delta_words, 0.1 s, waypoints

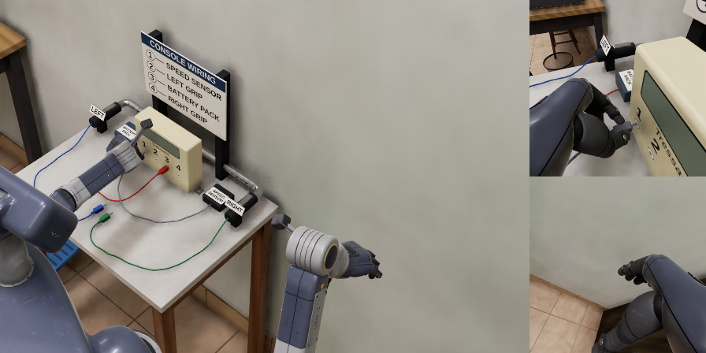R 190 1237 902, 0 100 0, 73 0 68, 96, tips 15 -12 123, 21 106 124, 4 106 125, -13 107 122, -28 104 102. L -288 1597 1581, 39 82 42, 74 0 -67, 1, tips 16 -36 124, 16 -58 125, 7 -45 63, -10 -43 56, -22 -41 51. Base. Camera 1662, 3 73 69, 100 -4 0

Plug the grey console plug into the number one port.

R right 1 L right 1 away 1 tipaway 0 close 1t503486495i502514495m500500500r500500500l500501501 B500500499
